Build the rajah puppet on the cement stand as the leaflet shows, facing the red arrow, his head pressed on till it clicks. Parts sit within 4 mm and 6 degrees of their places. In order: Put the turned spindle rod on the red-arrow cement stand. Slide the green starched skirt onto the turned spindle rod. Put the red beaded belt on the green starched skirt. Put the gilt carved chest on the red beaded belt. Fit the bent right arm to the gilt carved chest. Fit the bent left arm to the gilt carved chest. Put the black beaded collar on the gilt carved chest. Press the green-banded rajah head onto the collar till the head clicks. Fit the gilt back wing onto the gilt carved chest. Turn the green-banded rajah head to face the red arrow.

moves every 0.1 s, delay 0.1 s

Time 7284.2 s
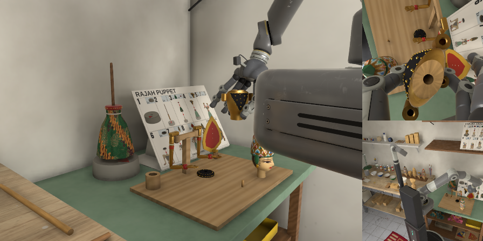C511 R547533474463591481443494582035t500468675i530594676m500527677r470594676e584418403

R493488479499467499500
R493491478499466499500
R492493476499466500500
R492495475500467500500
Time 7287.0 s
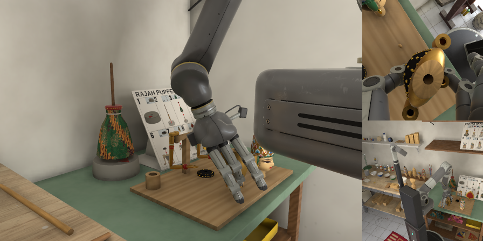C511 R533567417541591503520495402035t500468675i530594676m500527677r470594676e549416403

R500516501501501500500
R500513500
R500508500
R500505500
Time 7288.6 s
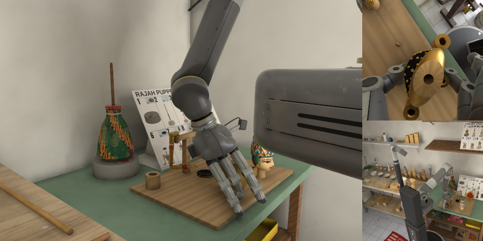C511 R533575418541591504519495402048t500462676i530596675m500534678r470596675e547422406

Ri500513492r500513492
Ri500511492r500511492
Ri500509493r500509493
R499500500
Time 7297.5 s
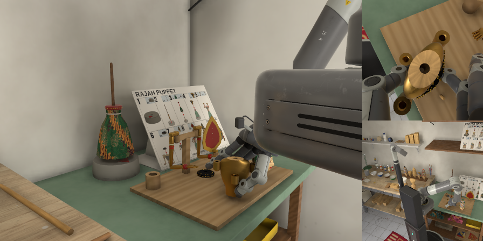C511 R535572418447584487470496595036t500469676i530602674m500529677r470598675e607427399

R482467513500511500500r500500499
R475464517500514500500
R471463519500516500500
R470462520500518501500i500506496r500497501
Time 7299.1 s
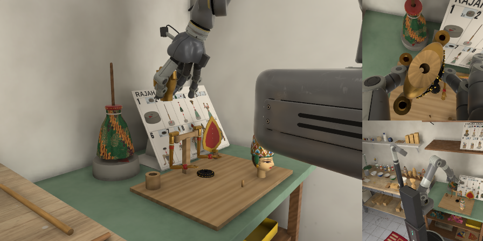C511 R488513452459584535561496580036t500469676i530603674m500529677r470595676e557386369

R481480513501511500500e472496484
R480479513501511500500e473498486
R480480513500512499500e474500487
R479479514500512499500e475501489
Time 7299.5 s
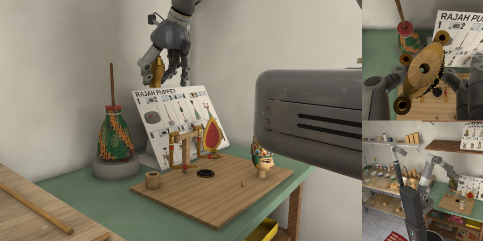C511 R480504458466584542573496568036t500469676i530603674m500529677r470595676e545385363

R476476516501514500500e474503491
R473473519501516500500e472505493
R471473520500517500500e468509495
R471474520500517499500e466512496
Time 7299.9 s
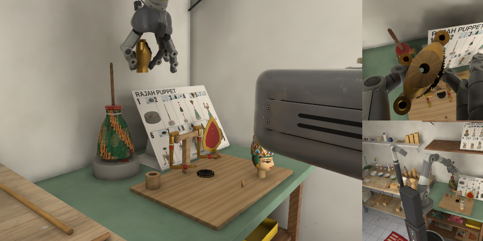C511 R470493465474584548585496552036t500469676i530603674m500529677r470595676e537387360

R477479515501514499500
R485486510501509500500
R493493505501504500500
hold
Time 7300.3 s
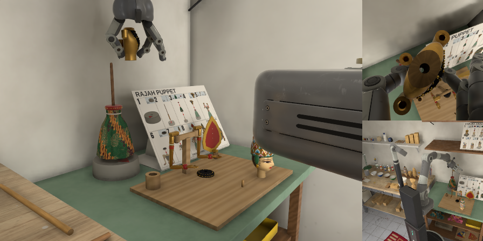C511 R462485472484584552593496536036t500469676i530603674m500529677r470595676e525391360

R500500500
hold
R500500500
R494500500500501500500
R486500499
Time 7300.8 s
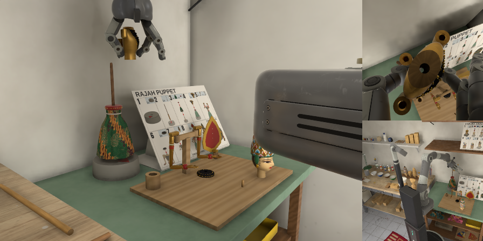C511 R461485472484584552593495536036t500469676i530603674m500529677r470595676e524391360

R478500497499501501500
R472499497499502501500
R474501497
R480503498500501500500
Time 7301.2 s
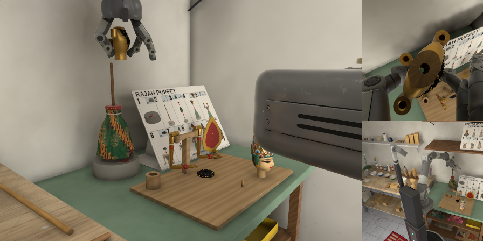C511 R453485471485584552594497533036t500469676i530603674m500529677r470595676e519395361

R489504499500501501500
R498505500
R501505500
R500505500
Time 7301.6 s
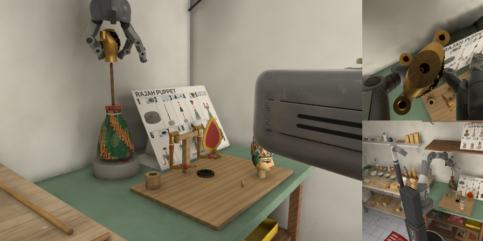C511 R447488471485584552595497532036t500469676i530603674m500529677r470595676e515398361

hold
hold
R501499500
hold
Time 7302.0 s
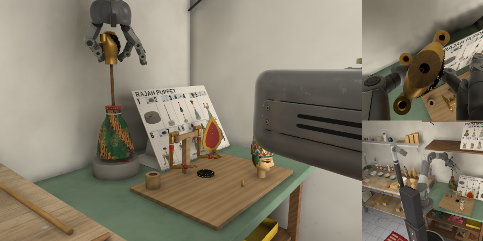C511 R447489471485584552595497532036t500469676i530603674m500529677r470595676e515398361

hold
R500502500
R500506500
R500515500
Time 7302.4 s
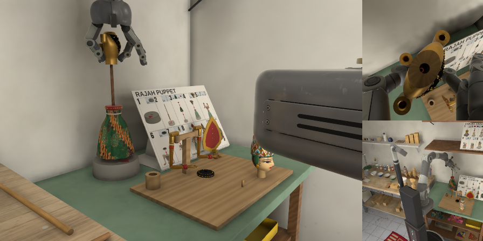C511 R447489471485584552595497532036t500469676i530603674m500529677r470595676e515398362

R501525500
R501535500
R500541499500500500500
R500542499
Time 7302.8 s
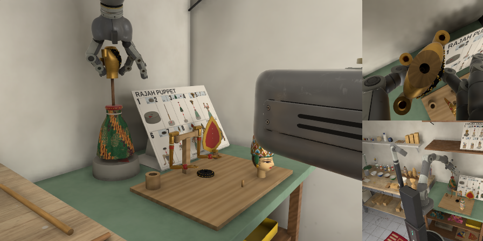C511 R447505471485585551595497532036t500469676i530603674m500529677r470595676e510402364

R500540500
R501533500500500500500
R501524499
R500513499
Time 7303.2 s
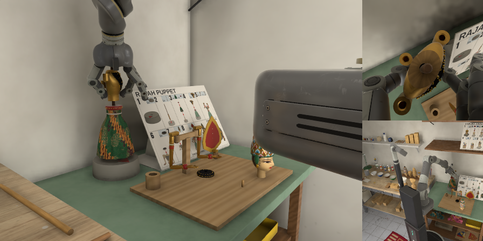C511 R447518471485585551595497532036t500469676i530603674m500529677r470595676e506407366

R500506499
hold
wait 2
Rt500510497i500503498m500486496
Rt500501500i500501500m500499500
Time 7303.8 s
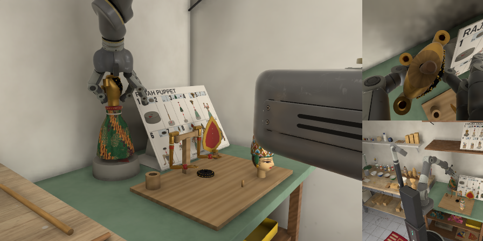C511 R447521470485585551595497532036t500469676i530603674m500529677r470595676e505409367

Rt500498500m500501500
Rt500497500m500502500
Rt500496500m500503500
Rt500491500i500506496m500507500r500509496
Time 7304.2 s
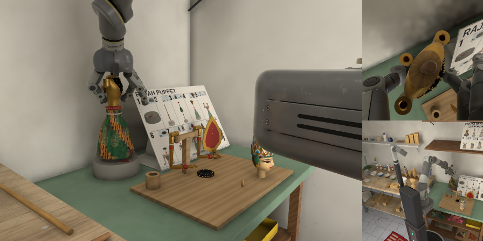C511 R447521471485585551595497532041t500467676i530603673m500531678r470595676e505409367

Rt500486500i500513491m500514500r500517491
Ri500516488m500511500r500517490
Ri500514489r500516489
Ri500510492m500503500r500514489
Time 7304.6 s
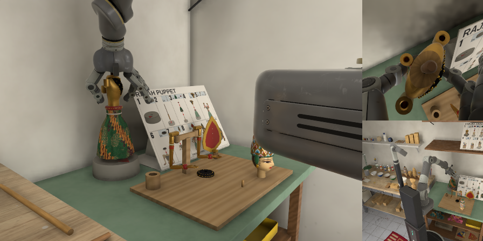C511 R447521471485584551595497532065t500455676i530616664m500543678r470610668e505409367

Ri500506495r500511492
Ri500503497r500507495
R501500498r500503497
R503499493i500503497r500501499
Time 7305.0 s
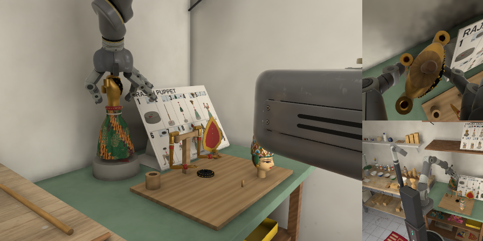C511 R447521470485585551595497532069t500453676i530622660m500545678r470624658e505409367

R505498487r500501499
R506498481i500505496r500504496
R506498480i500505496e505489489
R505498485i500503497r500503497e505491492
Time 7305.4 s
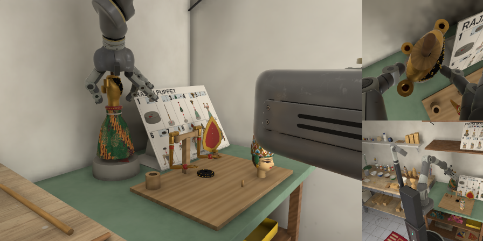C511 R449520464485584552595497532069t500453676i530623658m500545678r470622659e506404362

R504500491r500502498e502496495
R501500497e500499498
Ri500503497r500504496
hold
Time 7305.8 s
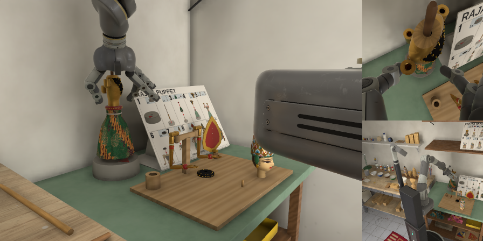C511 R450520460485584552595497532069t500453676i530622659m500545678r470621660e507403360

Rr500503497
R501500498499501500500t500508500i500502498m500492500
R502500495498502500500t500512500m500488500
R504499490496505502500t500512500m500488500
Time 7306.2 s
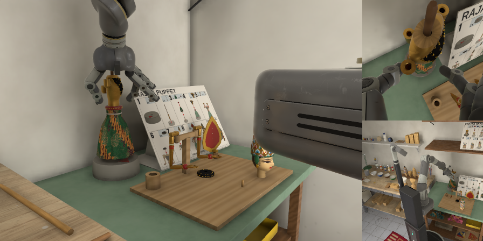C511 R450520460486585551595497531063t500455676i530622659m500542678r470621661e507403360

R506499485493509503500t500512500i500503497m500488500
R510499483492512503500t500503499i500503497m500497499
R514500483491513503500t500509498i500501499m500488497r500502498
R517501484491513504500t500502500i500504497m500499500r500504496
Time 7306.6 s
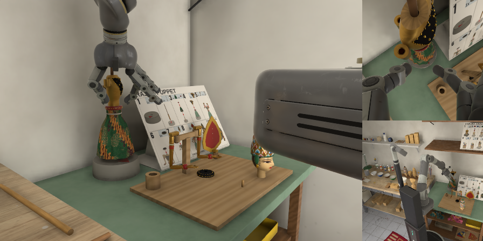C511 R454520453489589544599504517041t500466676i530621660m500530677r470620661e509401359

R519500486491513503500t500507499i500502498m500490498r500503497
R522501488491513502500t500501501i500504496m500501502r500506495
R523502490491514502500t500504499i500500499m500494499r500504496
R525503492491514502500t500511497i500494505m500485496r500501499
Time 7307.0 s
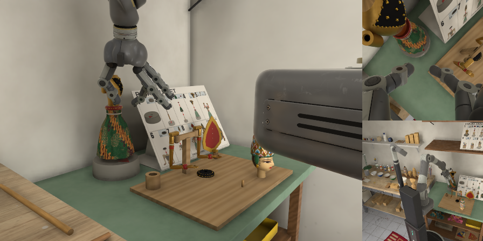C511 R463520447492594534599510495030t500471675i530623658m500524677r470620661e513397358

R527503494492514501500t500500501i500502499m500502501r500505496
R527504497492514501500r500505496
R527505499492514501500
R527506502492514500500m500505501r500503497
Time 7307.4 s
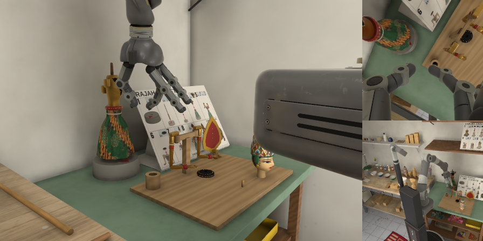C511 R475522444496597523595511472027t500473676i530624658m500524678r470623659e517395360

R527507504492514500500
R526508506492514499500t500499500
R526509509493514499500
R524511511493514499500
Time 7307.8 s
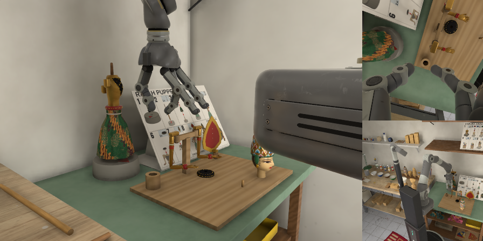C511 R487525446500599512587506451031t500472676i530625657m500526678r470624657e519397365

R521512513493514498500
R517510513495511498500
R511507509497507499500
R506504505498504500500
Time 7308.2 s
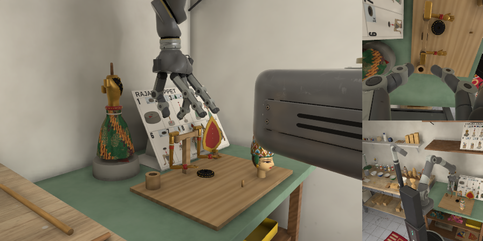C511 R495530451503600503576499435032t500471676i530625657m500526678r470625657e518402372

R502502502499502500500
hold
R500499500
hold
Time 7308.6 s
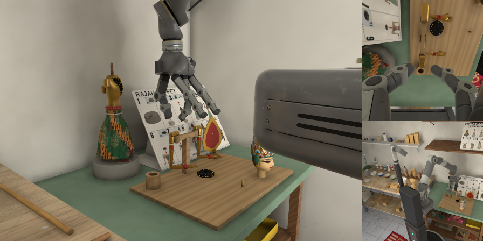C511 R496531451503600501574498433032t500471676i530625657m500526678r470625657e518403374

hold
R500504500
R500508500
R500514500
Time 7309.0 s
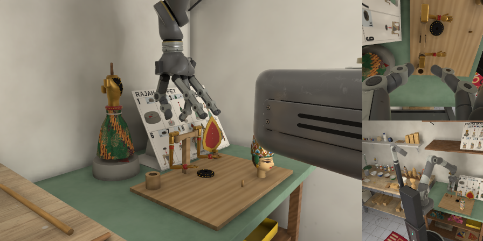C511 R496532451503600502574498433032t500471676i530625657m500526678r470625657e517404374

R501519500
R501522500501501500500e497509508
R500521500e497509508
R501516500e497507506
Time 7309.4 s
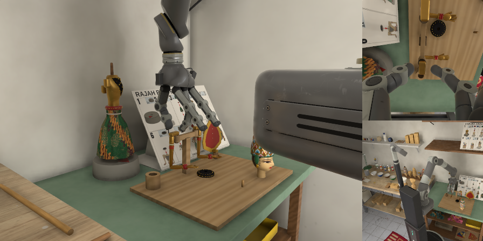C511 R496542451504600502573499432032t500471676i530625657m500526678r470625657e515408378

R501510500e498504504
Re499502501
R500501500
hold
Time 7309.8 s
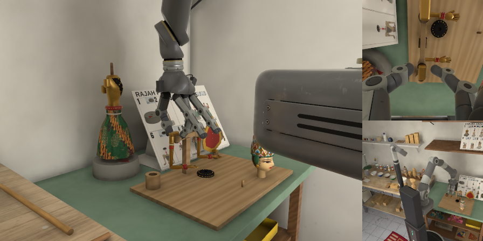C511 R497544452504600502573499432032t500471676i530625657m500526678r470625657e515409379

Rt500505500m500496500
Rm500495500
Rt500505500m500495500
Rt500505500m500495500
Rt500505500m500495500
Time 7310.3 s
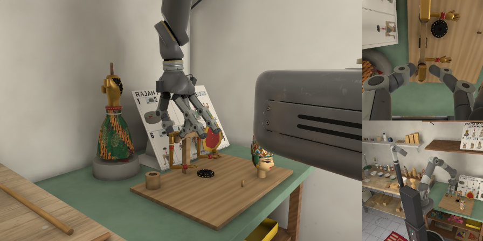C511 R497544452504600502573499432024t500475676i530625657m500522678r470625657e515409379

Rt500505500m500495500
Rt500505500m500495500
Rt500501500m500495500
Rt500502499m500498499
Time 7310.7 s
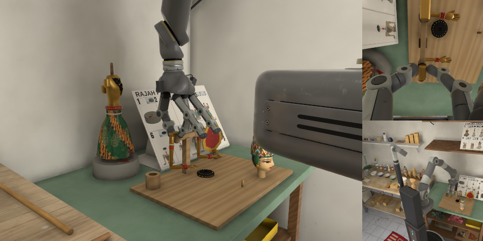C511 R497544452503600502573499432014t500480676i530625657m500517678r470625657e515409379

Rt500505498i500498502m500494497r500497502
Rt500509497i500494505m500489495r500493506
Rt500511496i500493506m500486494r500493506
Rt500510496i500492506r500492506
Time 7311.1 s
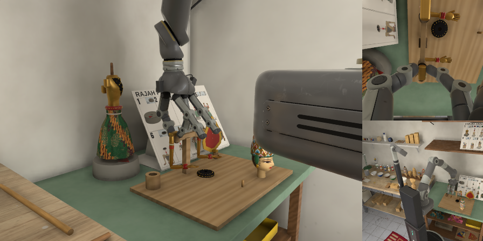C511 R497544452503600502573499432012t500481676i530623659m500516678r470622659e515409379

Ri500492506m500486495r500492506
Ri500492506r500492506
Ri500492505r500492505
Ri500492505r500492505
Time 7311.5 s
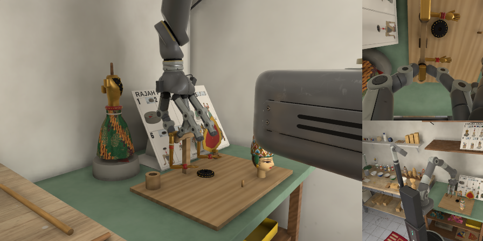C511 R497544452503600502573499432011t500482676i530612667m500516678r470611667e515409379

Ri500492505r500492505
R500498499i500492505r500492505
R500495499i500492504r500492504
R500489499
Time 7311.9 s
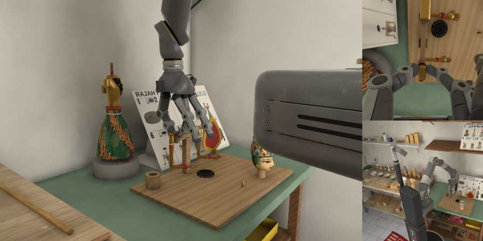C511 R497544452504600502573499432011t500482676i530603672m500516678r470603673e515409379

R499483498
R495480495i500496501r500497501
R490478493500498499500
R481474496499495499500
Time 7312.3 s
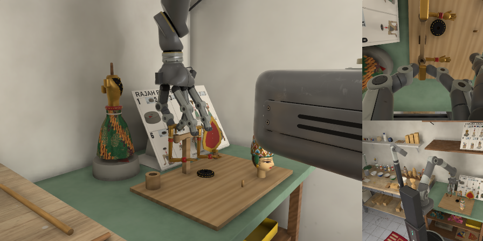C511 R496538450503600502573499432010t500482676i530597675m500516678r470597675e516406376

R474470499499491500500
R470466502499488500500
R468465504498487499500
R465466505498487499500
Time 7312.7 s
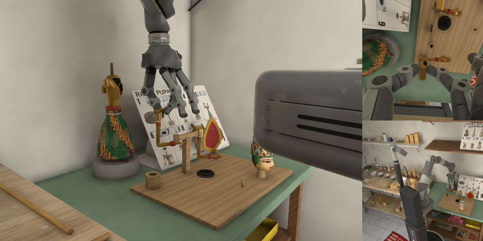C511 R485524450504600502582498442010t500482676i530594676m500516678r470595676e516403371

R465468505498486499500
R464467505498485499500
R462467506498485499500
R460469506498484499500
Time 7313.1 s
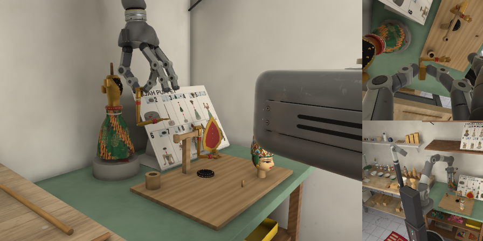C511 R467507452505600500593495464010t500482676i530594676m500516678r470595676e511407373

R462472506498485499500
R471480504499489500500
R482488503500493500500
R492494502500496500500
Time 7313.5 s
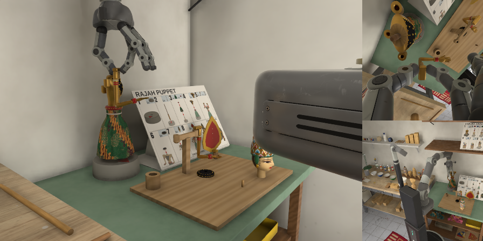C511 R454497454507600499598493482011t500482675i530594676m500516678r470595676e507414376

hold
hold
hold
R493500501500500501500
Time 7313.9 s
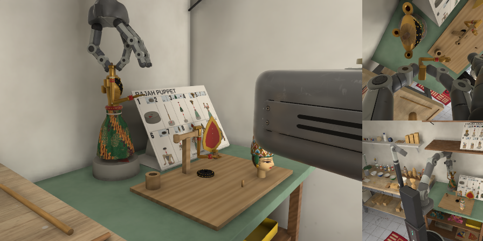C511 R452495455507600500599493485011t500482675i530594676m500516678r470595676e506415377

R486501504
R483503508499499501500
R485506511
R492507509
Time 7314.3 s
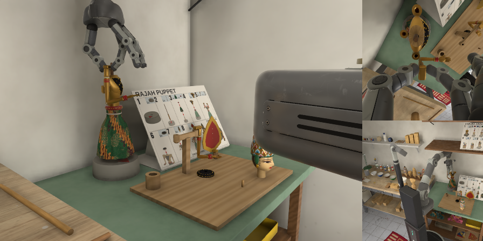C511 R446496457506600499599494486011t500482675i530594676m500516678r470595676e503424382

R498508505500500501500
R501506502
R501504501
hold
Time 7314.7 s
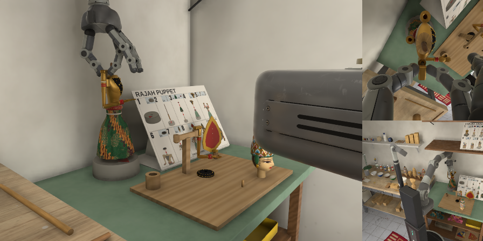C511 R445499459505600499599495486011t500482675i530594676m500516678r470595676e503426383

hold
hold
hold
hold
R500502500501500501500
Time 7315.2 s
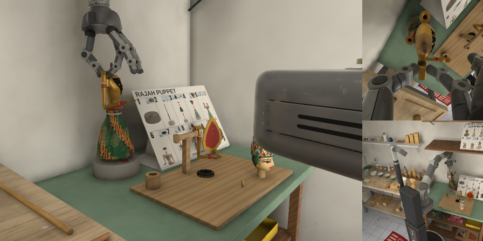C511 R445500459505600499599495486011t500482675i530594676m500516678r470595676e503426383

R500504500502500501500
R501506499503500501500
R501507499503500501500
R500505500502500501500
